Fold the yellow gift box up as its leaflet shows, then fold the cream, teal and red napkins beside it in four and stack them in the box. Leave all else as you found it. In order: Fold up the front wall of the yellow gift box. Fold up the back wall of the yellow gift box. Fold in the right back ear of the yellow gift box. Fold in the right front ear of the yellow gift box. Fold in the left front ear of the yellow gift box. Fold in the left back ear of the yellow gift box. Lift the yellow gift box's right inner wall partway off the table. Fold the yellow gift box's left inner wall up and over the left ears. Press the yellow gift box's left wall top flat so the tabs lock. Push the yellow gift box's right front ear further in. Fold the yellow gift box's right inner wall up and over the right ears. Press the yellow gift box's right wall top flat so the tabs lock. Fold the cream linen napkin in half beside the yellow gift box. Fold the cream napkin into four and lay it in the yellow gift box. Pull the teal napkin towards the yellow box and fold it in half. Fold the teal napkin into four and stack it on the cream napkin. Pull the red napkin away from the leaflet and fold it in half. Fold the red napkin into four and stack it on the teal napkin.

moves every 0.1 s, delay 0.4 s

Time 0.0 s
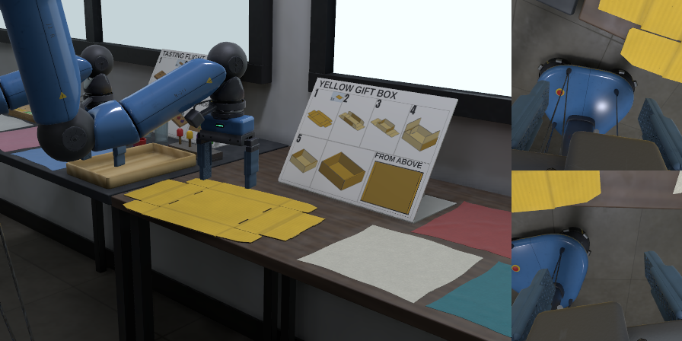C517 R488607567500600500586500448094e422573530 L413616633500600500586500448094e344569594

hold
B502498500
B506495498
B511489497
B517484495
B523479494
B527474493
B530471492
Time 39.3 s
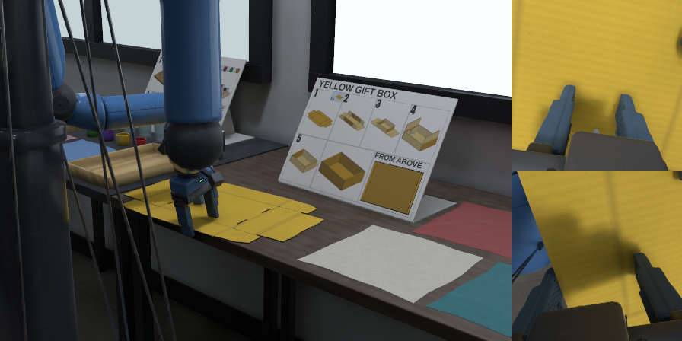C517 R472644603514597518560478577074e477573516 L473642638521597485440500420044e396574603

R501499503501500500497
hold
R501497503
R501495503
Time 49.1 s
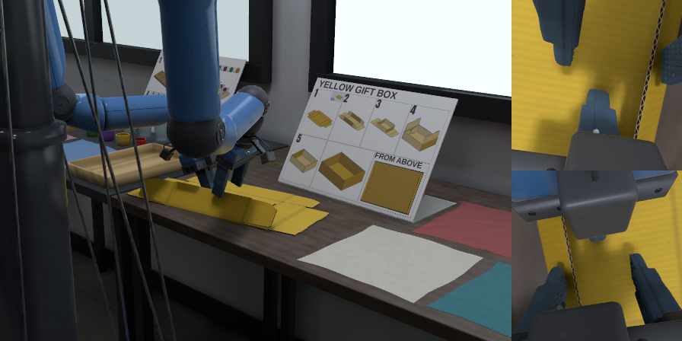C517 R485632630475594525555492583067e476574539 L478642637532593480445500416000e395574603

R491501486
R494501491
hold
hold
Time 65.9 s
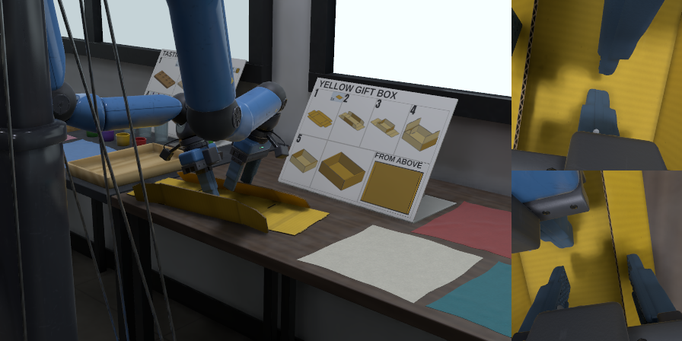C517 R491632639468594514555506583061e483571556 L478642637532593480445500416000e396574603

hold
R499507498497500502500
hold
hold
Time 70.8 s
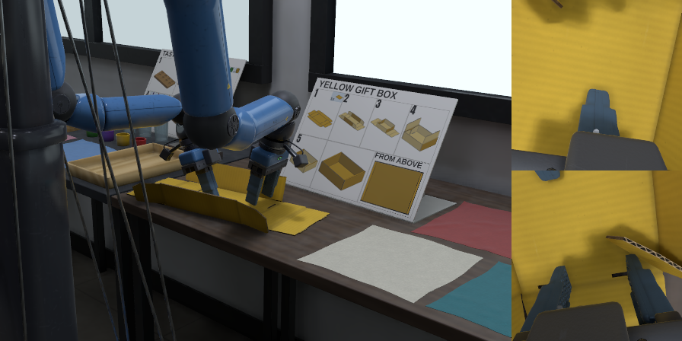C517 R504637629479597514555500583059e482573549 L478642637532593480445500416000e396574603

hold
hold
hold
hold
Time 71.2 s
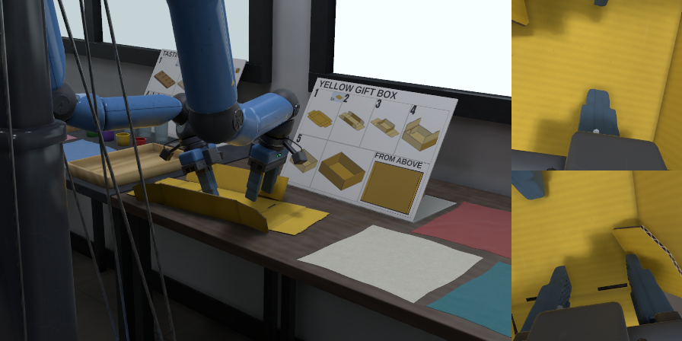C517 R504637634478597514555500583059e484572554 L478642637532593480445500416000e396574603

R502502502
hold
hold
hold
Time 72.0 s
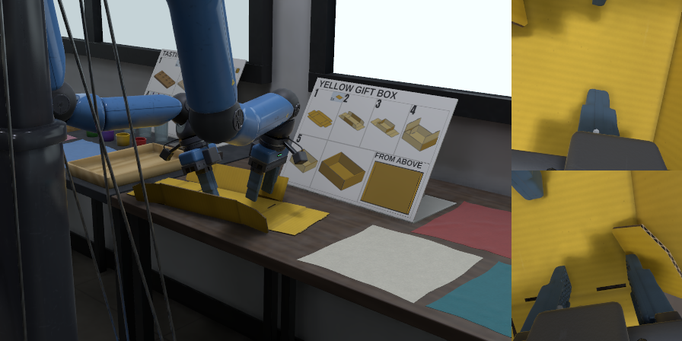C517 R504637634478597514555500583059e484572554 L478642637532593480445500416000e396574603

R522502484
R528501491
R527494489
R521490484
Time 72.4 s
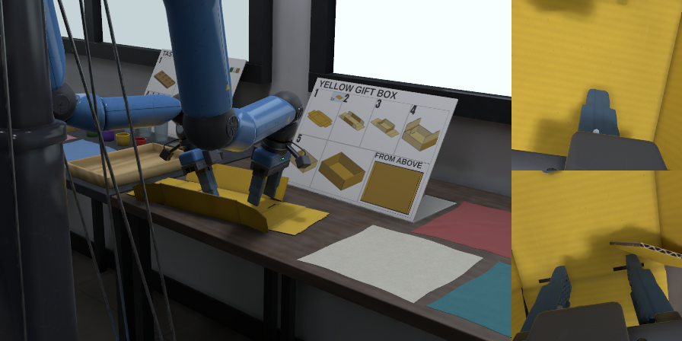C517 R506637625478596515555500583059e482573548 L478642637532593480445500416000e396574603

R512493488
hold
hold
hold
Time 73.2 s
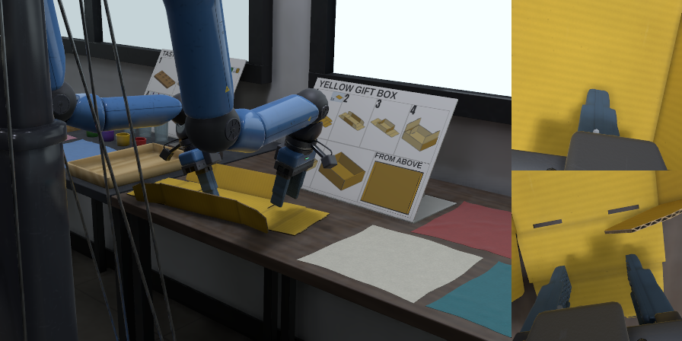C517 R519633616478597515555500583059e483573545 L478642637532593480445500416000e396574603

R489490479
R489492478
R488495479499500501492
R487498478
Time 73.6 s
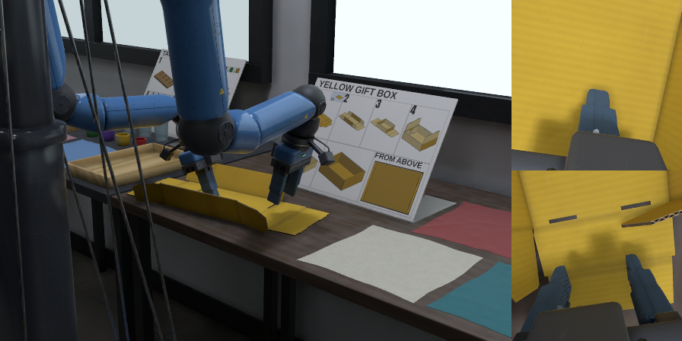C517 R516630611479597515555499583059e480574541 L478642637532593480445500416000e396574603

R488502478500500500491
R489508480
R490515483
R494522489
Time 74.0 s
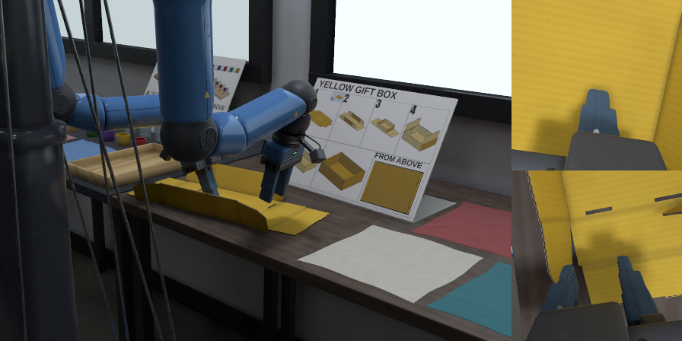C517 R510626601478597514555500583043e473574533 L478642637532593480445500416000e396574603

R499525497
R509517512
R517507524
R517501527
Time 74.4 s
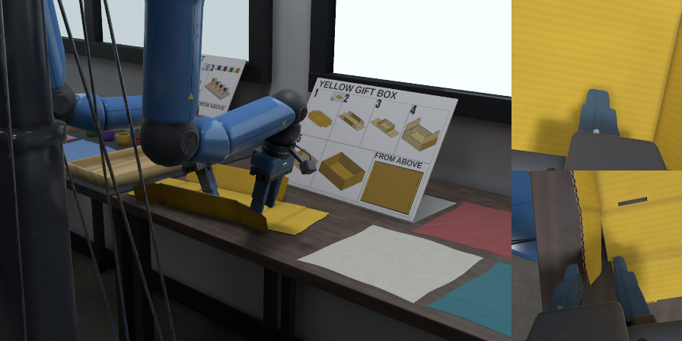C517 R505631592478597515555500583034e466574524 L478642637532593480445500416000e396574603

R512502525
R505504524
R500503525
R496500524500500500500
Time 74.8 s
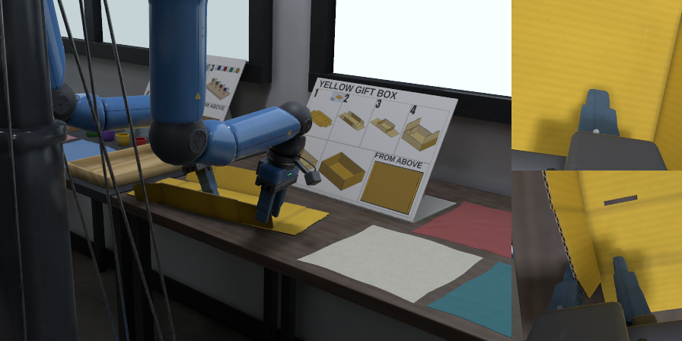C517 R508636596478596515555500583035e469574528 L478642637532593480445500416000e396574603

R493500522
R490500521
R488500521
R486501518
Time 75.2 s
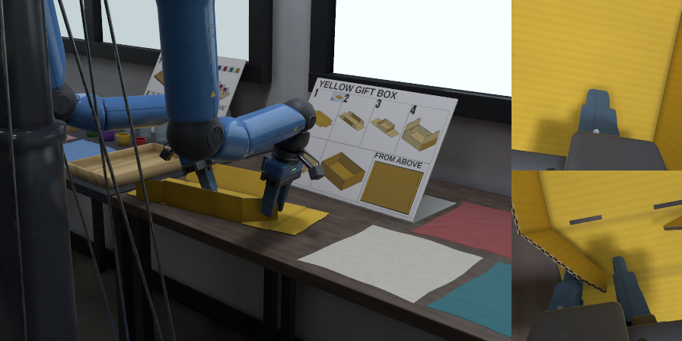C517 R511637608478597514555500583034e476574536 L478642637532593480445500416000e396574603

R487501513
R492501507
hold
hold
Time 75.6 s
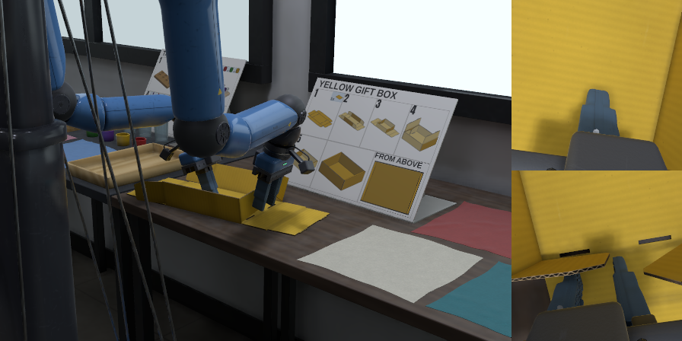C517 R506637617478597514555500584034e478574540 L478642637532593480445500416000e396574603

hold
R509500494
R516501487
R517501483
R516499482
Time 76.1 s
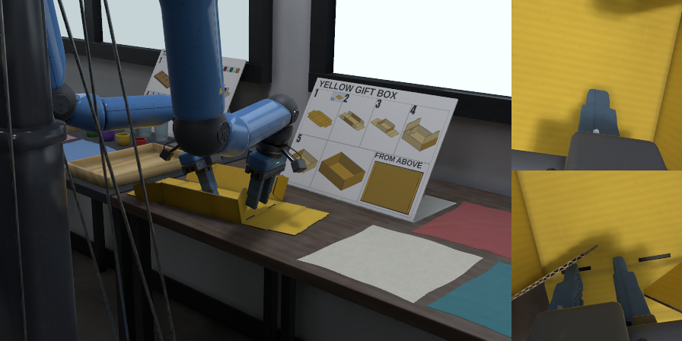C517 R503637619478597514555500583034e478574541 L478642637532593480445500416000e396574603

R519492482
R521487485
R515490493
R506497499
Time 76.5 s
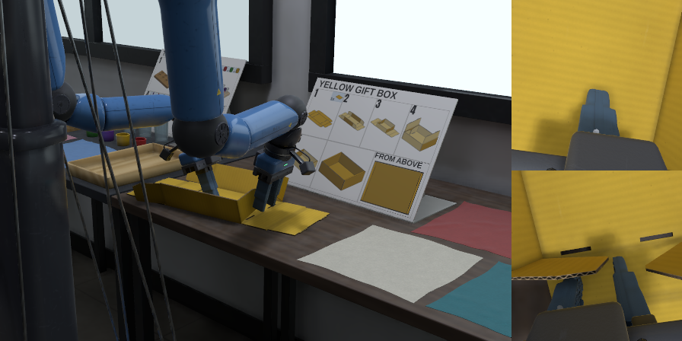C517 R508637614478596515555500583034e478574539 L478642637532593480445500416000e396574603

hold
hold
R503487503499500499503 L500497500
R504474505498500497504 L499486500500501501510
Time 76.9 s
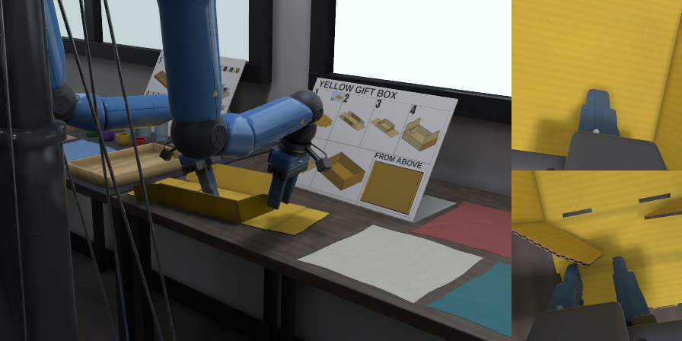C517 R515632607478596515555500583034e477574537 L478642637532593480445500416000e396574603

R499471509497500496500 L494477502
R491474513497500497506 L485476503501500501519
R485480517498500497500 L479478503
R481487520498500496500 L477481502501500501528
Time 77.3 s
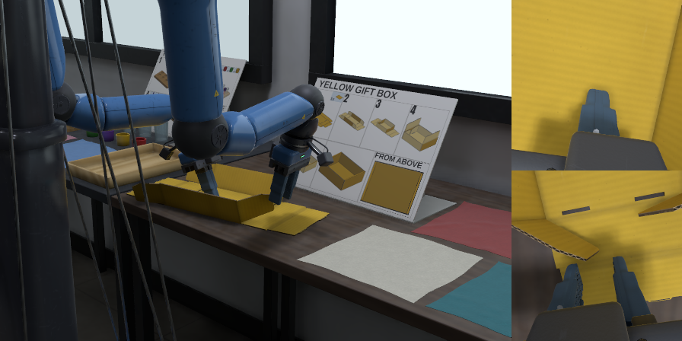C517 R516630608479597514555500583034e478574538 L478641637531593479445500416000e395574603

R479495522497500496500 L476485502501500502500
R478502523498500497504 L475488502501500502507
R479509521498500497500 L474489502501500502500
R480514519498500497500 L473491500
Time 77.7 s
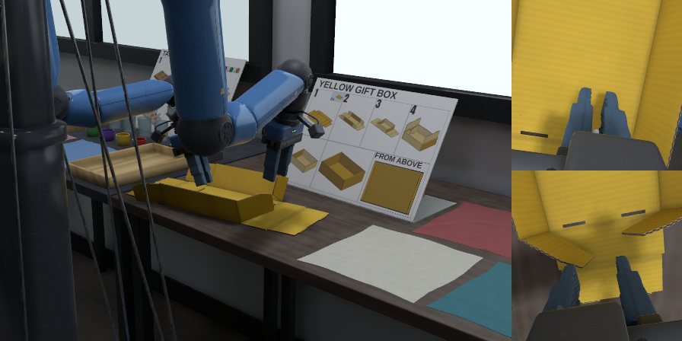C517 R512618614485598510555500583040e479574541 L471630639530593480445500417020e391574601

R482518517498500497500 L472494499501500502500
R485523513498500497504 L471496499
R489527509498500497500 L472498499501500501500
R493530506498500496500 L472501499501500502500
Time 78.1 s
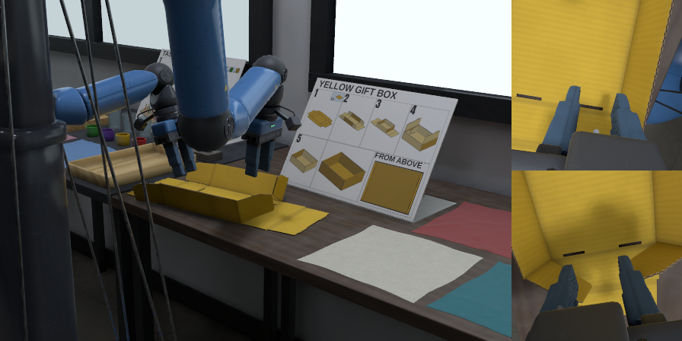C517 R502620624491599506555500583044e479573546 L459624639527594482445500416034e386574596

R496532504498500496500 L472505498
R498531502499500497500 L473508498501500502500
R499523501 L476513498
R500514500500500499503 L480519498501500502500
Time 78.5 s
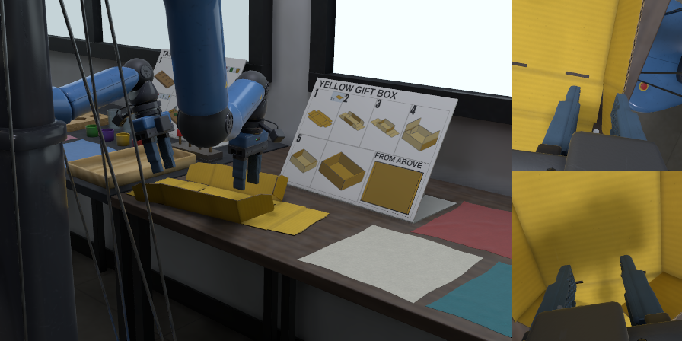C517 R496631630496600502555501583048e479573551 L447623639526595484445500416034e380574589

R500510499 L487525498501500502500
R500510499 L495525499501500502500
R499511498 L498516501
L500505502
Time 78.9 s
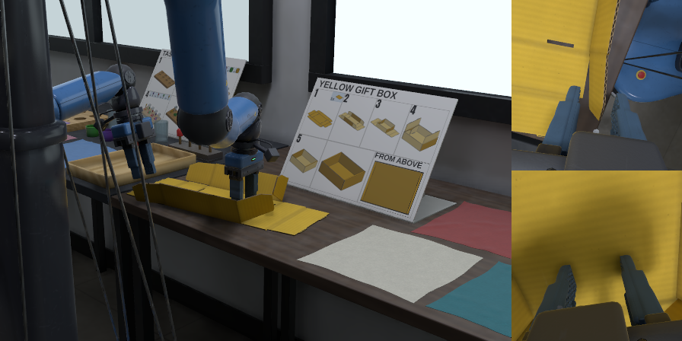C517 R496643631499600500555500583048e479572553 L435627638523596484445500416034e377572582

hold
hold
L501500501
hold
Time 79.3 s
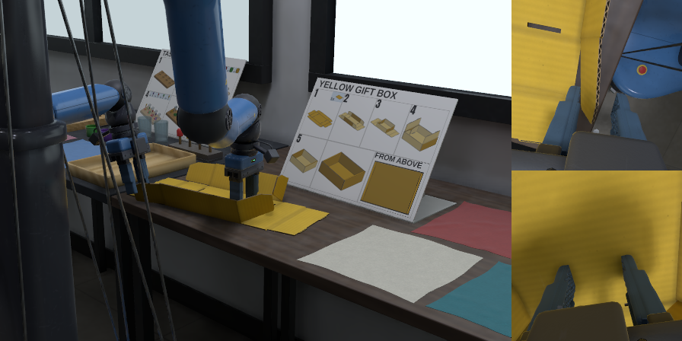C517 R496643631500600500555500583051e479572554 L432636638521597486445500416034e376572580

hold
hold
hold
L502501503
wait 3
L508499514
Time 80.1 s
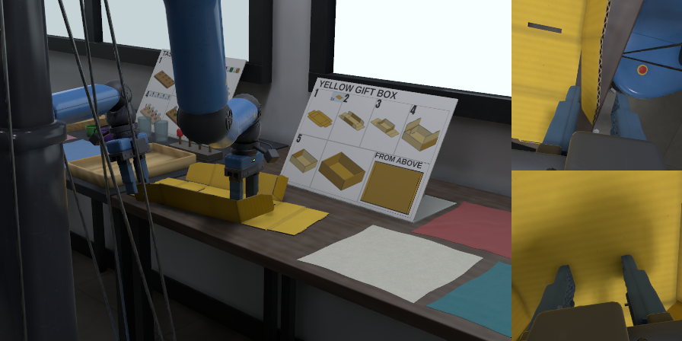C517 R496643631500600500555500583051e479572554 L433636638521597486445500416034e376572580

L515498527
L518499527
L518500521
L520500515
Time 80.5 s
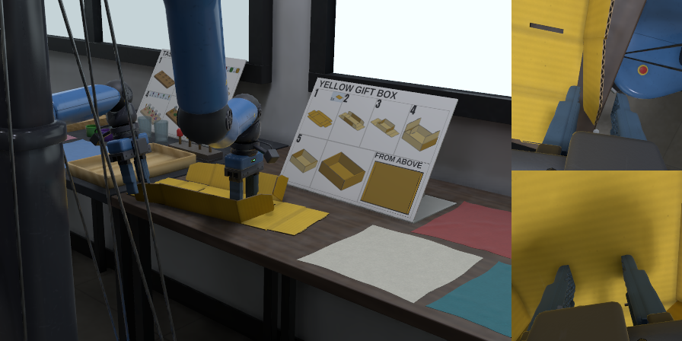C517 R496643631500600500555500583051e479572554 L433636639521597486445500416034e376572581

L522501511
L522501506
L521500502
L520500499
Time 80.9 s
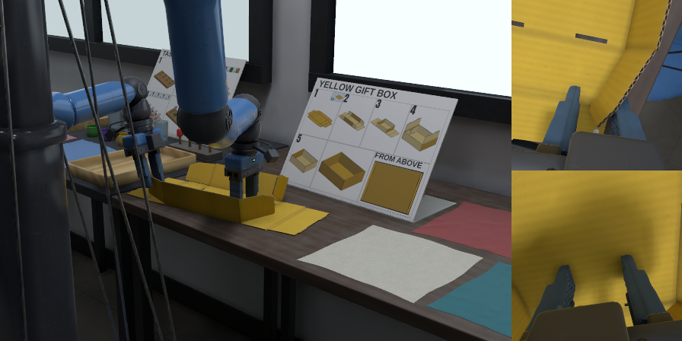C517 R496643631500600500555500583051e479572554 L441635649521597486445500416034e383574591

L519501496
L520501496
R499511498500500501500 L517501497
L500500501
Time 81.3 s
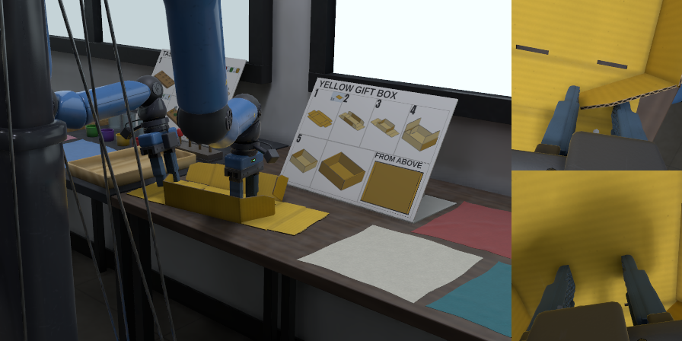C517 R496643631500600500555500583051e479572554 L449635651521597486445500416036e387574597

L483499503
L476499504
L476499506
L480495513
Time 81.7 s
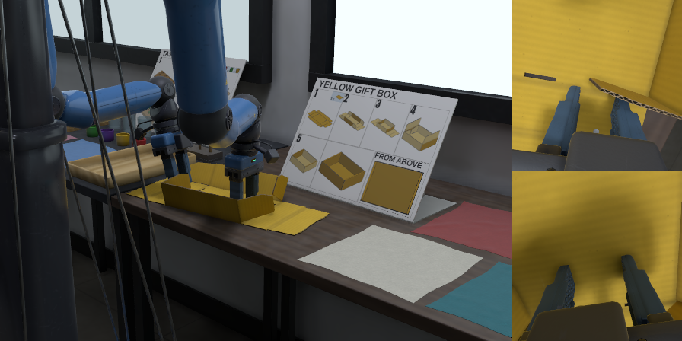C517 R496643631500600500555500583051e479572554 L457635649521597486445500417034e390574600

L485490522
L495488528
L504488531
L510489531
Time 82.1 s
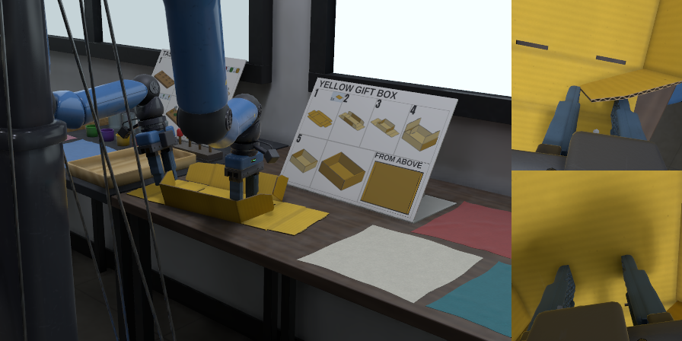C517 R496643631500600500555500583051e479572554 L446634652522597486445500416034e387574596

L514490529
L519492528
L521494527
L522498526
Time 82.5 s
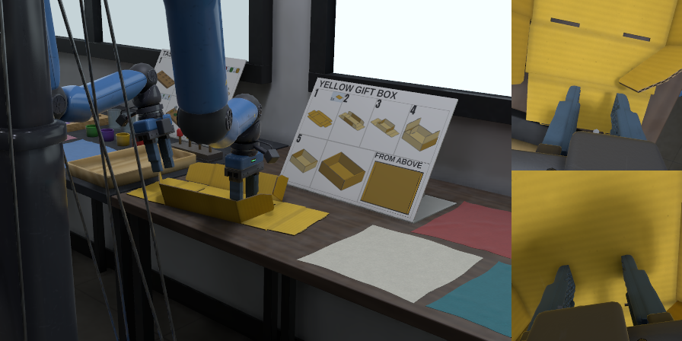C517 R496643631500600500555500583051e479572554 L445629662522597486445500416034e391574602

L523501525
L523507523
L521514520
L515523514
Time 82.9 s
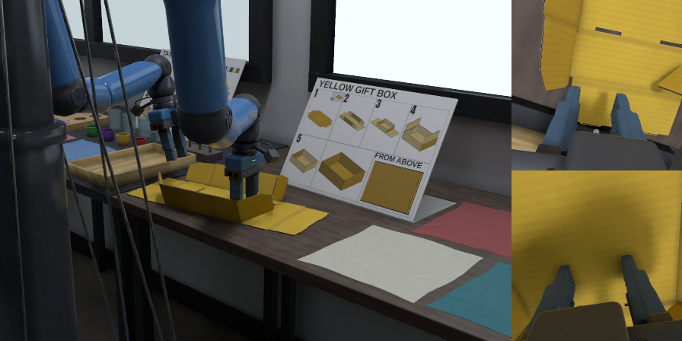C517 R496643631500600500555500583051e479572554 L453625675521597485445500416034e398572615

L509527507
L504519503
hold
hold
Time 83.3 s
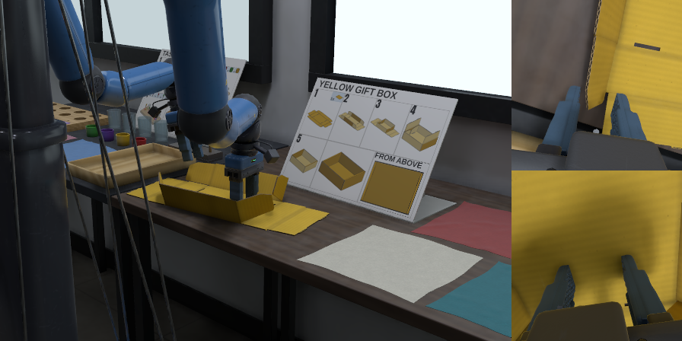C517 R496643631500600500555500583051e479572554 L463630684521597485445499416034e406568626

hold
hold
hold
hold
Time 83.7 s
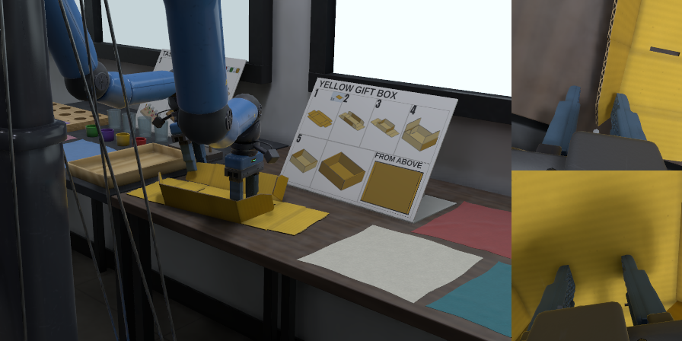C517 R496643631500600500555500583051e479572554 L464636685521597486445500416034e408567628

L501502501
hold
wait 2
L504498489
L506495476
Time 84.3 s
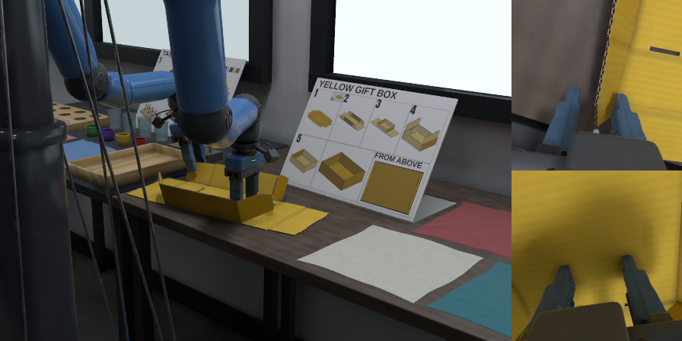C517 R496643631500600500555500583051e479572554 L464636685521597486445500416034e408567628

L501496474
L494498477
L492501479
L492502481
L493502482
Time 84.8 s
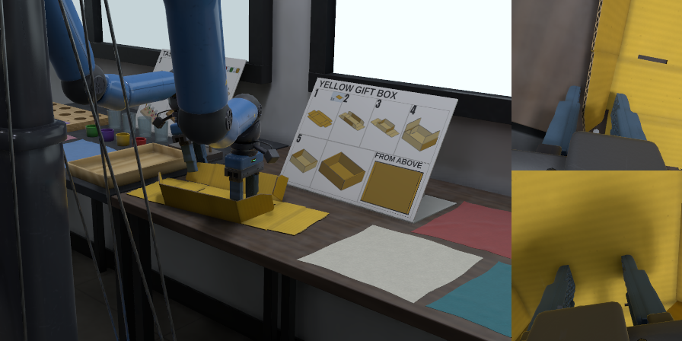C517 R496643631500600500555500583051e479572554 L465635682521597486445500416034e407568624

L495502483
L500503483
L504505481499502500497
L508505477
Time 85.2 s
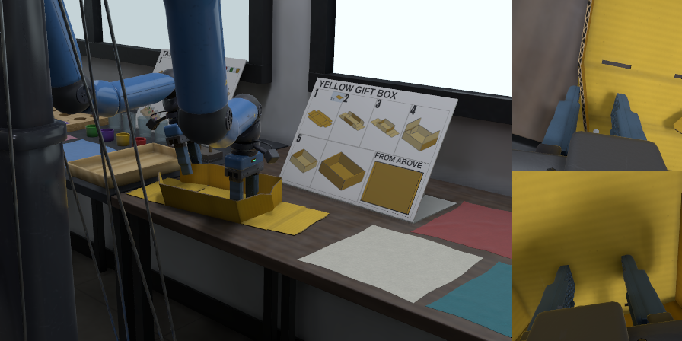C517 R496643631500600500555500583051e479572554 L462634670522597486445500416035e401572615

R502500501500500500500 L501498506500499500500
hold
L500499507
hold
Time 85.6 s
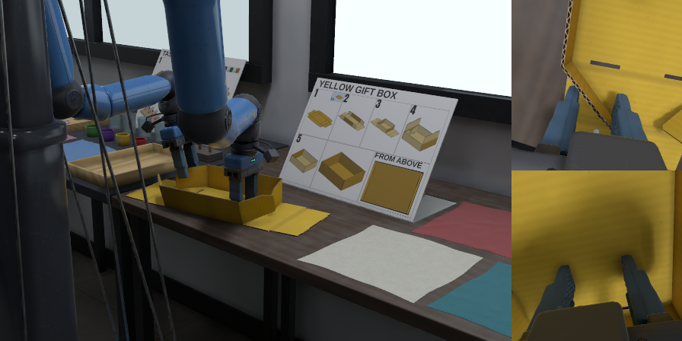C517 R496643631500600500554500584051e479572554 L461634665522597488447501415035e397573610

hold
L499500500500501500500
hold
hold
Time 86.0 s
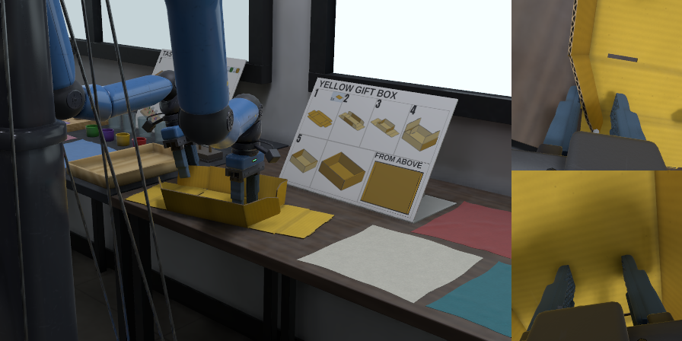C517 R496643631500600500554500584051e479572554 L461634665521597489448501415033e398573610

R500502500 L498500503499499500500
R500504499 L494500505499498499500
R500506499 L492500506499498499500
R500508499 L492501503499498500500
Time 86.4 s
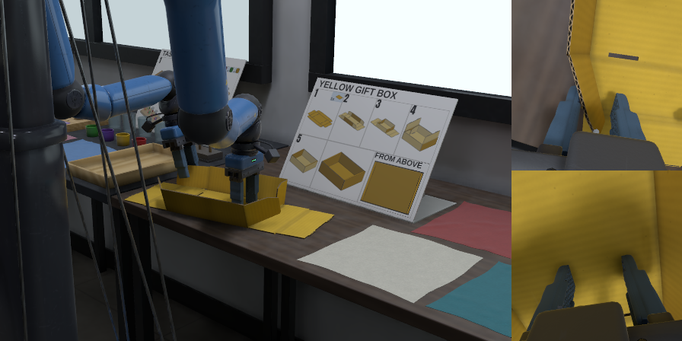C517 R496643631500600500555500584051e479572554 L461634665521597488447501415033e398573610

L492503494
L492505485
L496504481
L501501481
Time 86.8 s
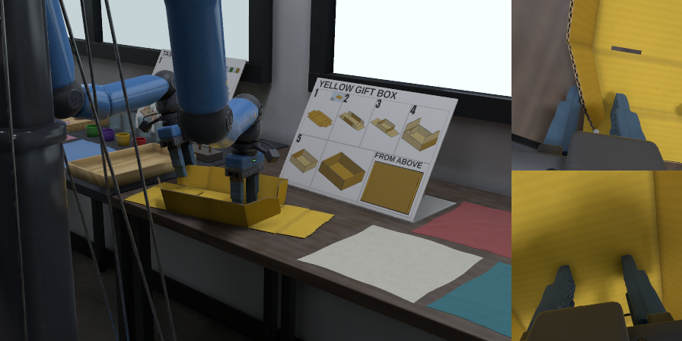C517 R496643631500600500555500584051e479572554 L458634667523597487449501414033e397573611

L506501482
L509501483499500500500
L511500485
L512501485
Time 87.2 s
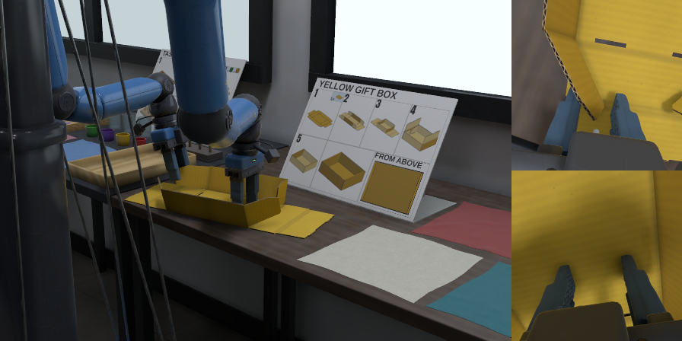C517 R496643631500600500555500584051e479572554 L455635662523597487450500413033e394574606

L512501485
L510500488
L501499502
L491499516
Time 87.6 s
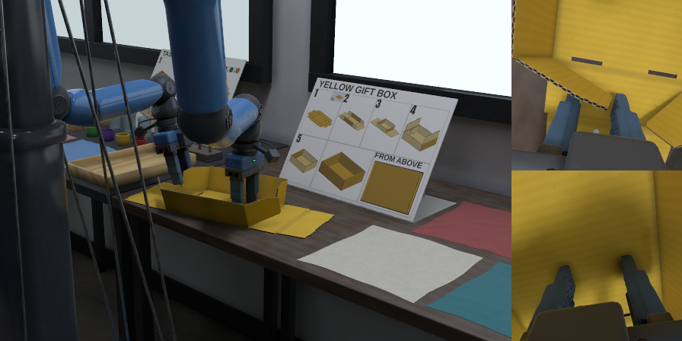C517 R496643631500600500555500584051e479572554 L458635654523597487450500413033e392574602

L486499521
L485498521
L480489519
L476481516
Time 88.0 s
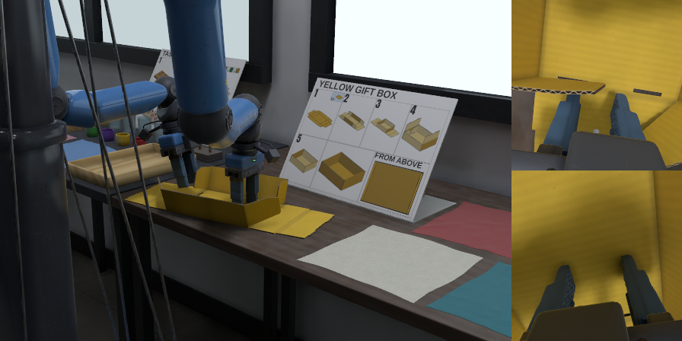C517 R496643631500600500555500584051e479572554 L462635649522597487450500414033e391574602

L483486510
hold
hold
hold
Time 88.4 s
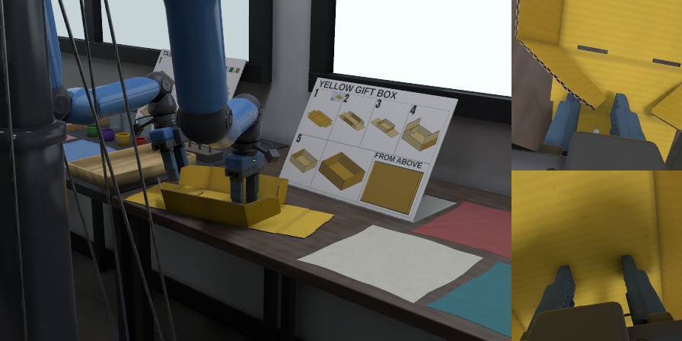C517 R496643631500600500555500584051e479572554 L454632659523596487450500413033e392574603

hold
hold
R500496499 L502491498501500501503
R500484499 L504483495501500502500
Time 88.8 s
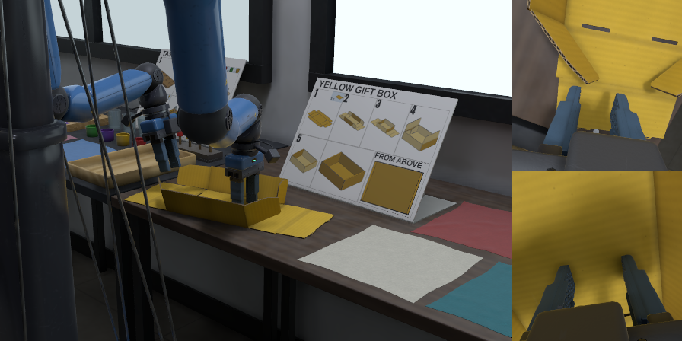C517 R496643631500600500555500584051e479572554 L449629661523596487450500413033e391574603

R500474501 L506481491501500503500
R500471499500501500500 L508483489501500503505
R502472496500508500500 L510486487502500502500
R505474494500515500500 L512488487501500502500
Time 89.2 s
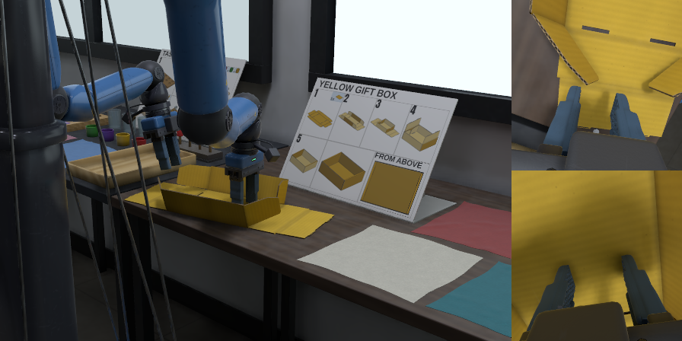C517 R496642630500600500555500584051e479572554 L450627661522597487450500413033e391574603

R509477492500517501500 L514490486501500502500
R512480490500517501500 L515493486501500502500
R515483488499518501500 L515496486501500503500
R517485486499518500504 L515497486501500503504
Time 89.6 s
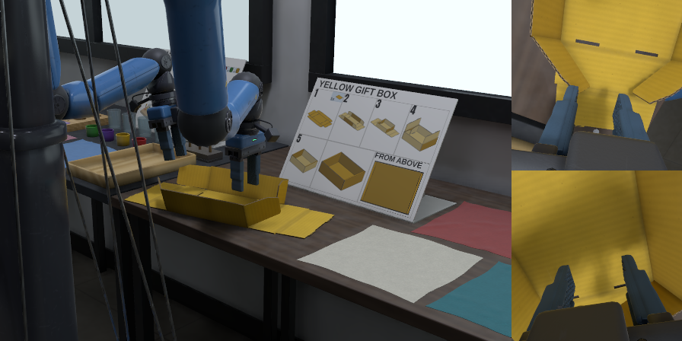C517 R497629630500600500561500579051e479572552 L454619655518598490450500413038e391574602

R519488485500517500500 L515499485501500502500
R521491485500518500510 L516501485501500502505
R521494485500518500500 L516504486501500502500
R521496484499517501517 L516506487501500502506
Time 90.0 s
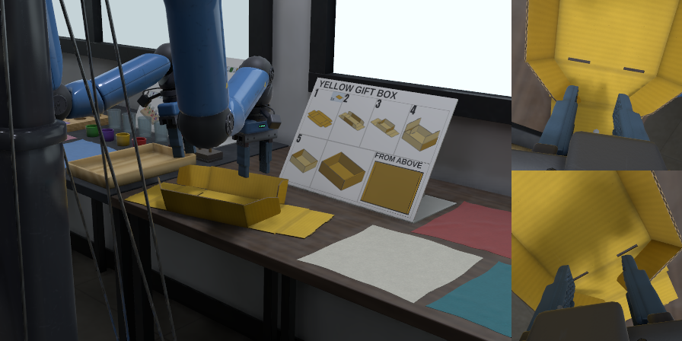C517 R503620625499600500581501559051e479573550 L460616649514599492450500413038e393574602

R522499485499517501500 L514510488502500502500
R522502485500518500506 L513513489502500502500
R521505485500518500500 L511515491501500502500
R521508485500517500507 L509517493501500502503
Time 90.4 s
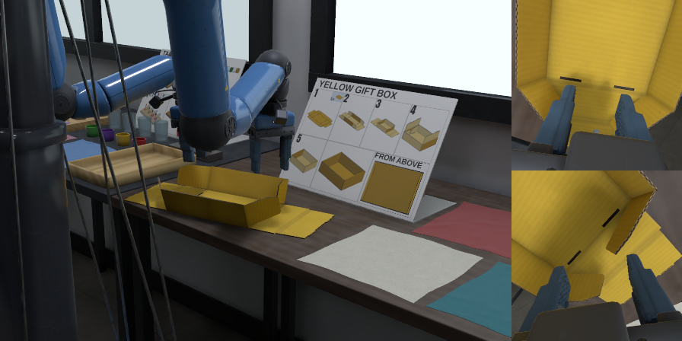C517 R512616618498600500594502535067e480573547 L467617643510599494450500413044e395574603

R519512486500517500500 L507520494501500503500
R516516488499518500505 L505521496501500503500
R514520491499518500500 L503521498502500502500
R511523493500517500500 L502522499502500502503
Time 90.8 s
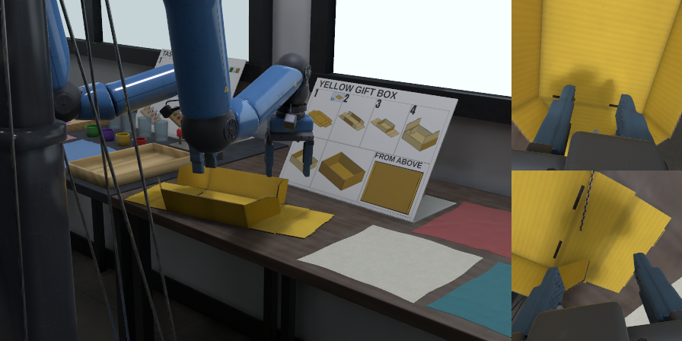C517 R520617612497600501599503512074e481574544 L473622638507600496450500413044e398574603

R507525494500517500500 L501522499501500502500
R504526496500518500500 L500521499501500502500
R502526499500518500500 L500517500
R500524500500516500500 L500513500
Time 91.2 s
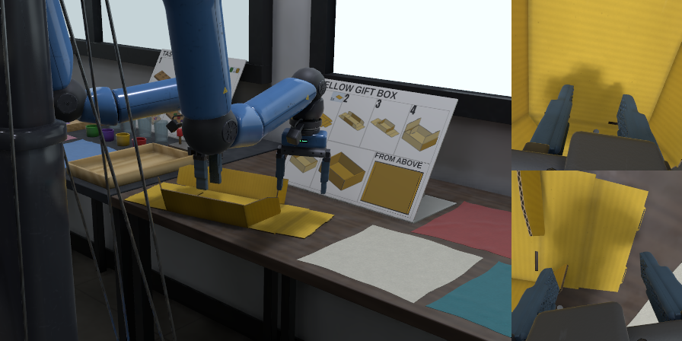C517 R528626606497600501598503481086e481574543 L475633636502600499450500413050e401573604

R500515500500510500500 L500511500
L500509500
hold
hold
